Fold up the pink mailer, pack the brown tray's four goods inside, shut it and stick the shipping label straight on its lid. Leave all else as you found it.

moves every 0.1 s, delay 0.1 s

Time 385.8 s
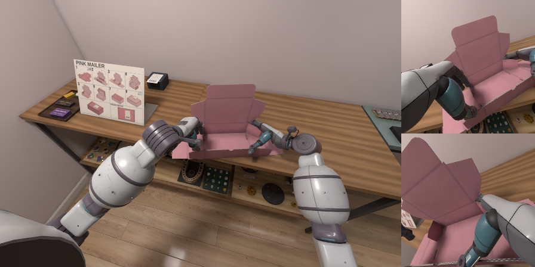C548 R553644371412547503512517598119t521455630i530659630m506660631e596647234 L496630355531594516491519402061t522483653i530402654m506402655e394641268 E514549

Ri500501500 L488537495513488499500
L499523521514494500500
R500510502504499501500 L509508539511498502500
L522502543508498504500
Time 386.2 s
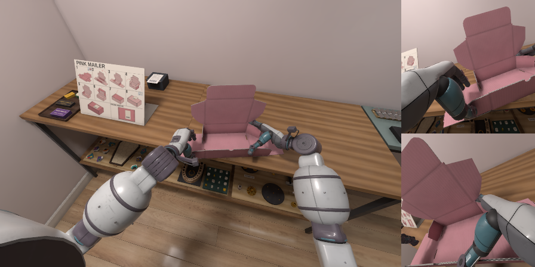C548 R553644371412547503512517598119t521456630i530660630m506660631e596647235 L491640358530589535505535406061t522483653i530402654m506402655e391644248 E514549

L534501535505499506500t500499500e539512533
Rt488506502i500499501 L542501521502504507500t500498500e534507535
Rm499500501 L543501509499507507500e527502532
L538502500496509505500e521499529
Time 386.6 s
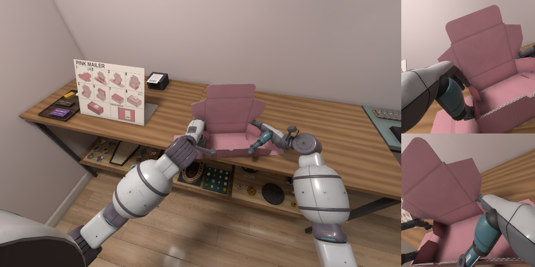C548 R553644371412547503512517598119t521456630i530660630m506660631e596646234 L505640370523589539498540408061t520483653i530402654m506402655e405648261 E514549

L531503496493508504500
L522504493490505503500
Rt488506502i500499500 L514501495491502501500t502500500
L507499500m500500499
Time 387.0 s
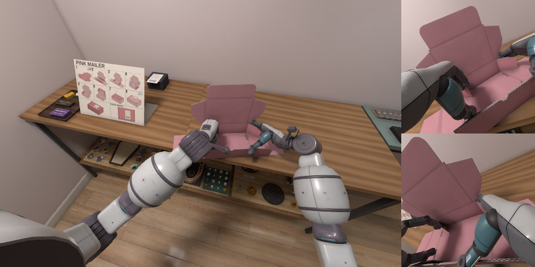C548 R553644371412547503512517598119t521455630i530660631m505661632e596646234 L517641367521594527488530405058t520480653i530402654m506402655e414648271 E514549

Ri500499500m500499500 L500489502500498500500t502502500
L492468502504494500500t502503501
Rt488507503 L482459500506491500500
Ri500501500 L466472495505491501500e483497494
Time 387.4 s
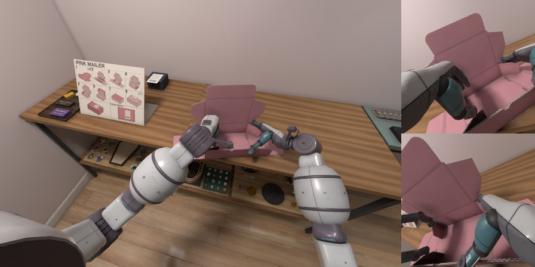C548 R553644371412547503512517598119t521455629i530659631m505660632e596646234 L515631367520593530493532405060t522482653i530402654m506402654e417648274 E514549

L451489491504493502500t499500499e464495483
L444499489503494502500e455494474
L444507487504494502500e452492465
L447513485508494504500t499500500e449489453
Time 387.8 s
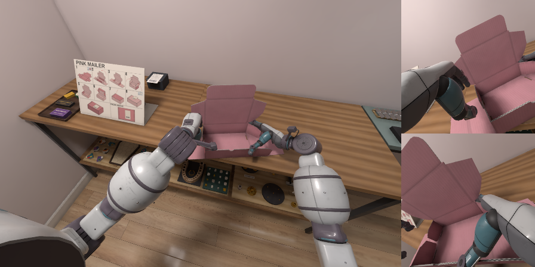C548 R554644371412548503512517598119t521455629i530660630m506660632e596646234 L495626363515592537502537407060t522482653i530402654m506402654e406646268 E514549

L452518483512495506500e449486444
L458521482514496506500e455485442
Rt488507504 L467519484513498505500e466486447
L479515489509499504500e479489462
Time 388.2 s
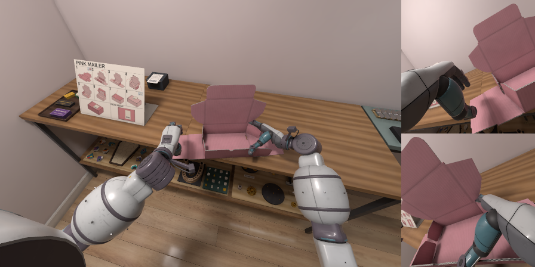C548 R554644371412547503512517598119t521455629i530660630m506660631e596646234 L475633356506585553505553415060t521483653i530402654m506402654e384640246 E514549

Rm501500500 L488509495505499503500e490493479
Le496497491
Rt488508503 L499503501
hold
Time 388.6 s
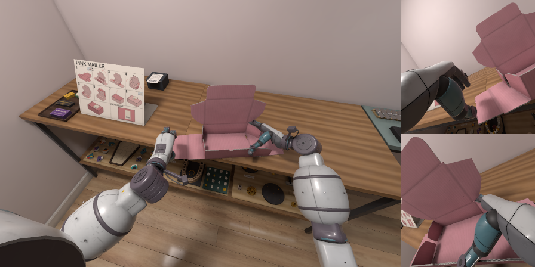C548 R553644371412547503512517598119t522455630i530660630m506660631e596647234 L470636353503581559504559419060t521483653i530402654m506402654e378637235 E514549

L501502501500500500500
Rm499500500
Rt488507503
L501506500
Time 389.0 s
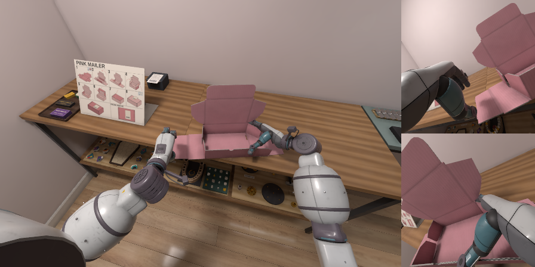C548 R554644371412547502512517598119t521456630i530660630m506660631e596646234 L470636353503581559504559419060t521483653i530402654m506402654e378637234 E514549

R499509503 L501518496
L501528492500499500500e502502481
L502532490e503502479
R500509502t488506503 L502531494e504502483
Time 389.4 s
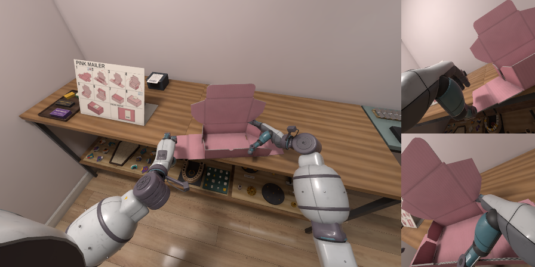C548 R553644371412547503512517598119t521456630i530660630m506660631e596646234 L470644351502581559504559419060t521483653i530402654m506402654e379637229 E514549

L501526503e504502493
L500519515e504503505
L499510528e504503519
L499500530
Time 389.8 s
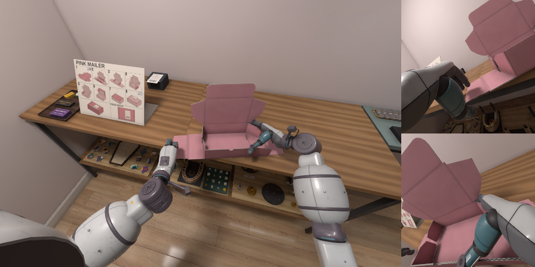C548 R553643371412547503512517598119t521456630i530660630m506660631e596646235 L470653353502581559504559419060t521483653i530402654m506402654e381639226 E514549

L499491518
Rt488506502 L499487505499500499500
L499486501499499496500
Rm500499501 L500483501498496492500
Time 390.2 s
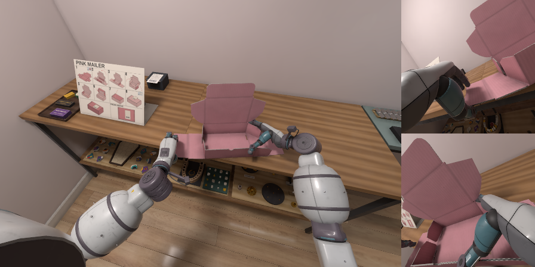C548 R553644372412547503512517598119t521456630i530660630m506660631e596646235 L470649359503581559505558419061t521483653i530402654m506402654e381639233 E514549

L503471501497490487500t500499500e523514501
L506462502495486482500e535520507
L509464505490490478500
Ri500499500 L511471508484497478500
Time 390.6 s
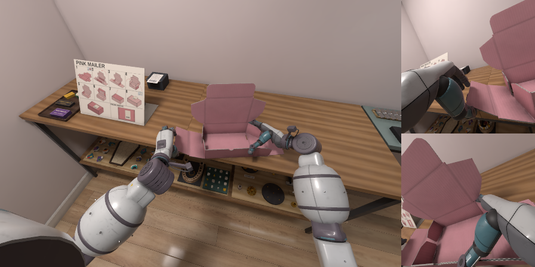C548 R553644372412547503512517598119t521456630i530660630m506660632e596646235 L471636359514582555529550418061t521483653i530402654m506402654e389644234 E514549

L514480512480505481500
L520486513479512486500
Ri501500500m500500499 L527488512479520494500t501498500e493485565
Rt489506502 L531489510482526501500
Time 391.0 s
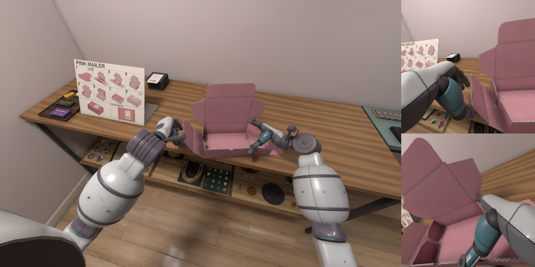C548 R554644372412547503512517598119t521456630i529660630m506660632e596646235 L480629362539588527528517406061t520483653i530402654m506402654e395646250 E514549

Rt490506503 L527491508489530505500
L521494505494532505500
Ri500499501 L518495503497533505500t500501500
Rm500500501 L518496503498533506500
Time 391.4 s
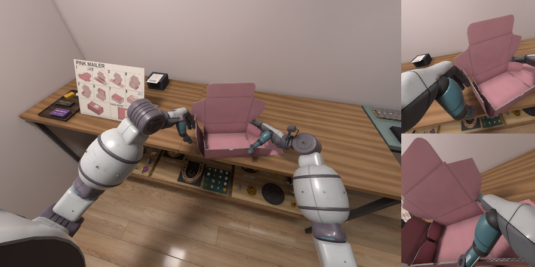C548 R554644372412547503512517598119t522456630i530660630m506660631e596646234 L490625363537593497484503401059t521481653i530402654m506402654e390636274 E514549

Rt489505503 L518499506501532507500
L517502507504531507500
L516504507505531507500
R499509501 L516505506506531506500
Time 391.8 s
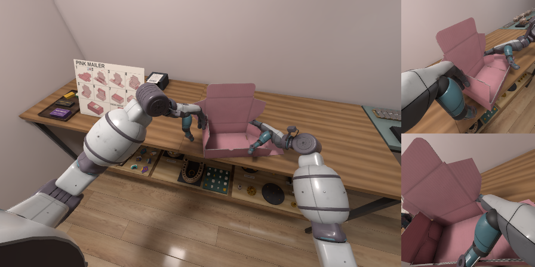C548 R553644372412547503512516598119t522455630i530659630m506660631e596646234 L497625364521597486441501419060t521482653i529402654m506402654e387626290 E514549

L514508507508530504500
L512512507509530502500
Rt488506502 L510514506510530500500i501497501
Ri501500500m499500500 L508515506510529499500
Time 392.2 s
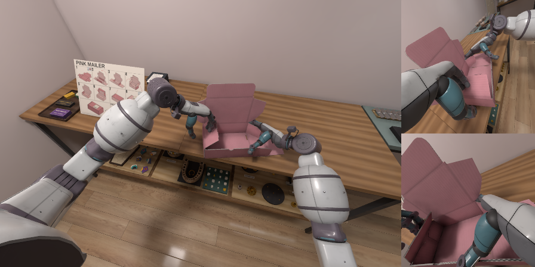C548 R553644372412547503512516598119t522455630i530659630m506660632e596646234 L502628366509599491411504454059t521482653i529404654m506402654e389620300 E514549

Rt487507503 L506517506509529498500i502496500e506499506
L504517506508526498500i501497500e507501505
Ri500500501 L503518504504515500500i501498500
L501517502501505502500
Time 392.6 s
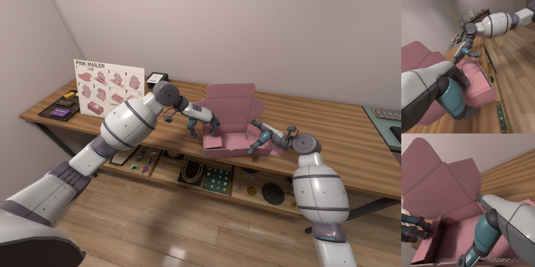C548 R553644372412547503512517598119t522455630i530660630m505660631e596646234 L504634369510599501401510493061t521482653i530400655m506402654e391619303 E514549

Li500501500m500500501
L500504501i499501500
Li499502500
Rm501500500
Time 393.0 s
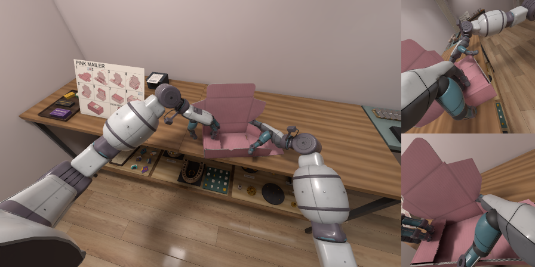C548 R553644372412547503512516598119t522455630i530661630m505660631e596646234 L504637369509600501401509494061t521482653i530401655m506402654e392620303 E514549

Ri500498501 L501503502t500499500m500501500
L502507502t500495500i500504500m500505500
L504512502499500502500t500492500i500508500m500508500
L505515502499500504500t500489500i500510500m500510500
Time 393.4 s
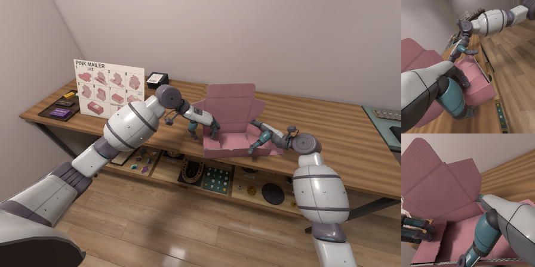C548 R553644372412547503512517598119t522455630i530660631m506661631e596646235 L504639369509600501401509494055t521480653i530404655m506405654e392620303 E514549

L506517502500500505500t500497500i500506499m500498500
Rt487507503 L505518502500500505500t500497500i500504500
Ri500499500m499499500 L505518502499500506500t500502500i500501500m500499500
L505517502499500507500t500496500i500504500m500505500
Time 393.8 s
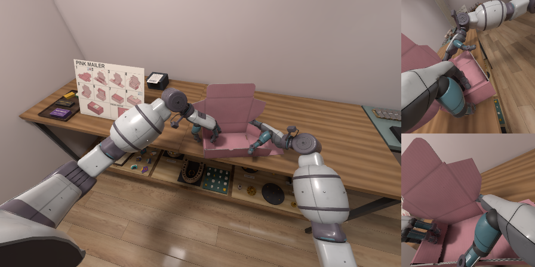C548 R553644372412547503512517598119t522455630i530660631m506661631e596646235 L506645369502600501400503495044t521473653i530412655m506406654e395621304 E514549

L506515502500500507500t500496499
L504510502t500495499
Ri501500500 Lt500496500i500504500m500503500
Lt500496500
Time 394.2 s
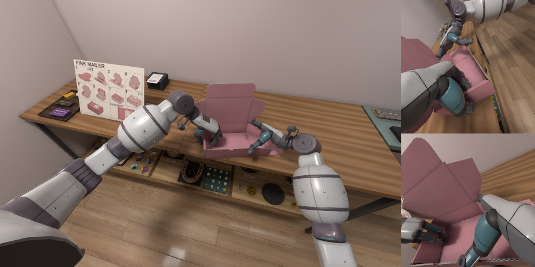C548 R553644372412547503512517598119t522455630i530659630m505660631e596646234 L508649369495600500400495495036t521470652i530415654m506411654e398621306 E514549

Rm500501500 L500502501t500495499i500504499m500503499
Rt487507503 Lt501493499i500506499m500503500
L500503501t501493499i500506499m500503500
R499509502503499501500 L499505501t501492499i500506499
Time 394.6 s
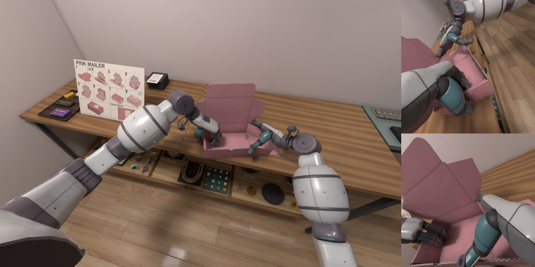C548 R553644371412547503512517598119t521455630i530659630m506661631e596646234 L508649369495600500400495494032t521468653i530417654m506415654e398621306 E514549

L499506501499500500500t501490498i500507498m500503499
Ri500500501 L498505501t501490498i500507498m500503499
R500509501m500499501 L497504501t501490498i500507499m500503500
L497503501500500499500t501490498
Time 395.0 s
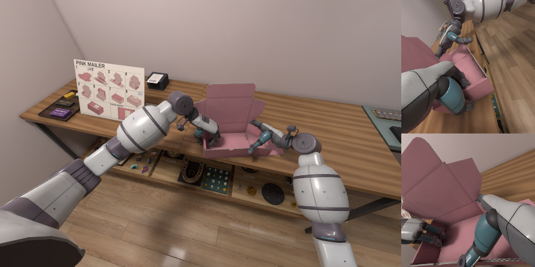C548 R553644372412547503512517598119t521456630i530660630m506661631e596646235 L507650369495600500400495494025t522464652i530420654m506418653e398621306 E514549

Rt488507503 L496503501500500497500t501490498i499509498m500503500
L495504501500500495500t501489497i499511497m500505498
Rm501500500 L494504501500500493500t501488497i500513496m500506498
L493504501500500492500
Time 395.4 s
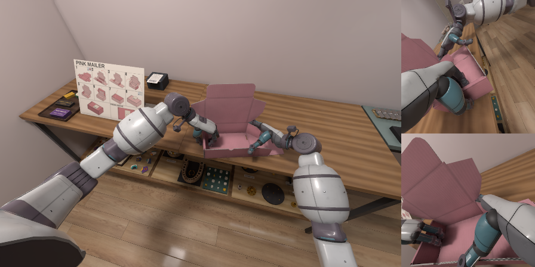C548 R553644371412547503512517598119t521456630i530660631m506660632e596646235 L506650369501600500400501494022t521461652i530419655m506418654e395622303 E514549

Rt488506502 L493503501500500492500t501489497i500514496m500507498
L493503502500500492500t501489497i499516495
Ri499499500 L495502502500500494500m500508497
R500509502m499500499 Lt501490497i499516495m501508497
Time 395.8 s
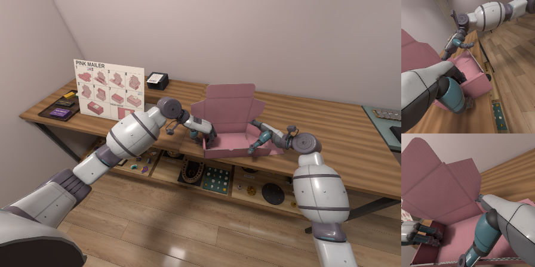C548 R553644371412547502512517598119t521456630i530660631m507660632e596646235 L504650369513599500401513495015t522456650i530421654m506420654e392624298 E514549

Li500516495
Rt489505502 Lt501490498m500506498
Lt501489497i500513495m500505498
Rt490505502 L500500502t501488497i499513496m500504499
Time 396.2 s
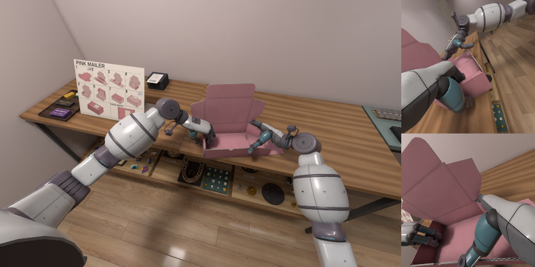C548 R553644372412547502512517598119t521456630i530659631m506660631e596646235 L504651369513599501401513494005t522453650i530428653m506426652e391624297 E514549

Lt501487496i499513496m500505499
Rm500500501 Lt502486495i500514495
Ri500501500 Lt502484494i500516494m500507498
Lt502482494i500517494
L501500501t502481493m501507497
Rt490504502 Lt502479493i499518493m501508497
Lt502478492i499519492m500509497
Rt490504502 Lt502477491i499520491m500509496
Rt490505502 Lt503476490
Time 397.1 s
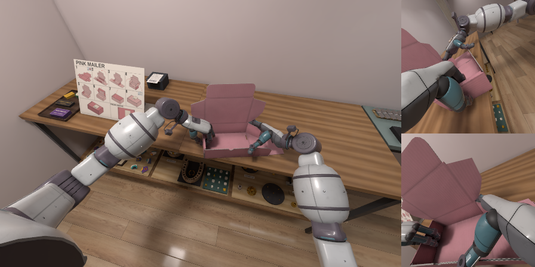C548 R553644372412547503512517598119t521455630i529660630m506661632e596646235 L504650369514599501401514494004t522453651i530429654m506428653e391624297 E514549

R501507498503503501500 L501501507500504500500
R501506494503509501500m500499500 L501501514500510500500t503475490i500521491m501510496
R500506488503517501500i500499500 L503502522500518500500
R498507482503523500500e461521452 L505502527500524500500
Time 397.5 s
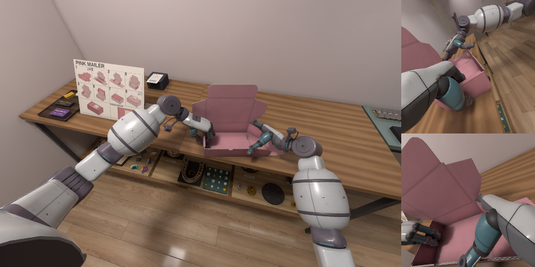C549 R554643370413547511521517596119t519456630i530661630m506662631e594648231 L504650372514599500401514505003t522452651i530429654m506429653e393623299 E514549

R496507479503527500500t493504502m499497501e446523448 L509501529500527500500
R494507480503529500500i501498501e449518449 L511501529499528500500
R494507485503524500500t494504502e464510458 L511501524499524500500
R494507490503517500500m499497502e476505471 L510501517500517500500
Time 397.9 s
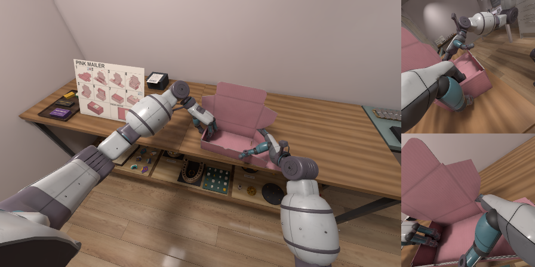C548 R553643363423548543556517581119t519456630i530660630m506662631e578655213 L508650384513599494410515542003t523452651i531429654m507429653e408617316 E514549

R496507495502509500500m499496502e486503483 L506501509500509501500
R497507498502504499500t494503502e493501491
Rt495503501m500496502e497500494
hold
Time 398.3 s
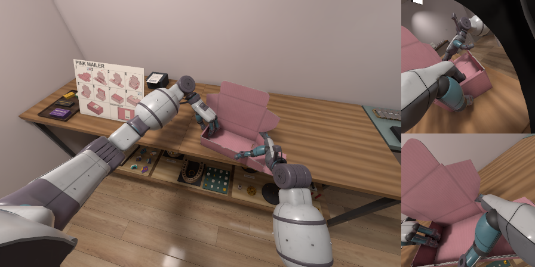C549 R552643361429547552565516575119t520456630i530659630m505661631e572657206 L510650387512599493416514552003t523452651i531429654m507429653e416613323 E514549

Rt495503501i499500501
Rt496502501m500495502
L499502500
L498502499
Ri500499501
R499506501t496503501
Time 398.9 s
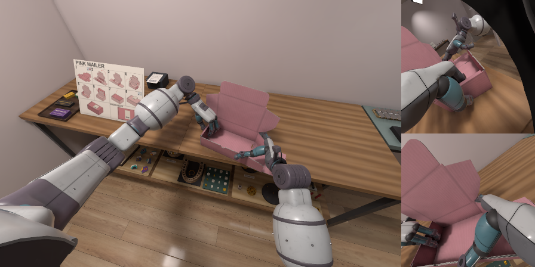C549 R552643361428547552565516575119t521456630i530660631m506661631e572657205 L509650387512599493416514552003t523452651i531429654m507429653e416613322 E514549

L500502500
Ri500499500m500495502
Rt496502501 L500502500500499499500t500485495i498514495m500506497
Ri500499500 L499503501499497498500t500497499i500502499m500501499
L498503501498496497500t500501500i500499500m500499500
L500502500
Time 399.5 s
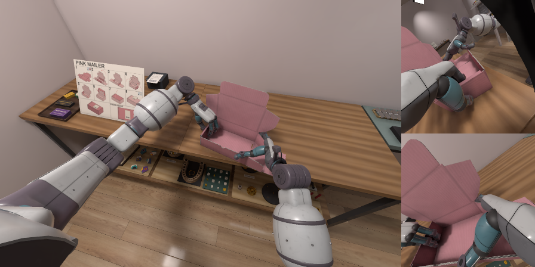C549 R552644361428547552565516575119t521455630i530659631m506660631e572657206 L509650387513599493415515550004t523453651i531428654m507428653e415613322 E514549

Rt496502502m500496503 L501501500t500501500i500500499
L502498500t500501500i500499500m500500499
Rt496503502 L502489499t500504500i501496500m500496500
Ri500501500 L501471500t500510500i500491500m500491500
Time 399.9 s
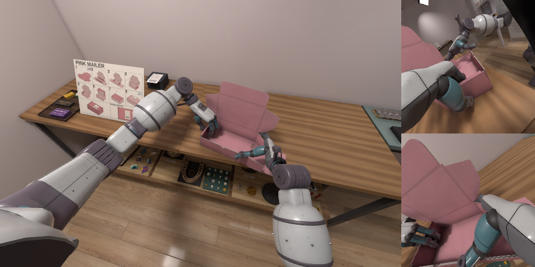C549 R552644361429547552565516575119t522455630i530659631m506660632e572657205 L509650386515599492414517548009t522455652i531427654m507427654e414614321 E514549

L500458501499500499500t499511501i499492500
L498457501498500498500t499508501m499495501
L494468503497500496500t499502501m499499501
Rm500497501 L486487508496500493500
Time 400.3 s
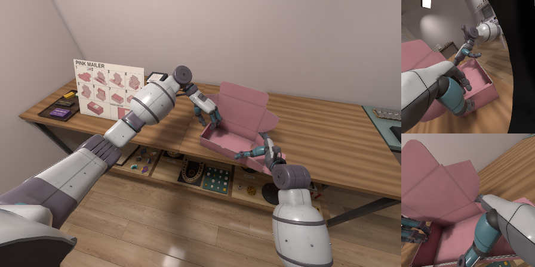C549 R552644361429547552565516575119t522455630i530660631m506660632e572657205 L509635386516598491414519548028t522467653i530418654m506418654e413610324 E514549

L483501509496500493500
L488505506
Rt495504502
hold
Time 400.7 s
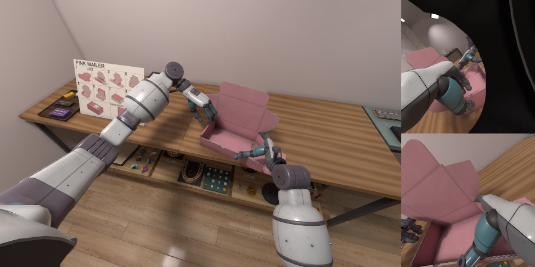C549 R552644361429547552565516575119t522455630i530660631m506660632e572657205 L504632389524596487416528547028t521466653i530418654m506418654e412610323 E514549

Rt495504502m500497501
L500501501
hold
L501506502
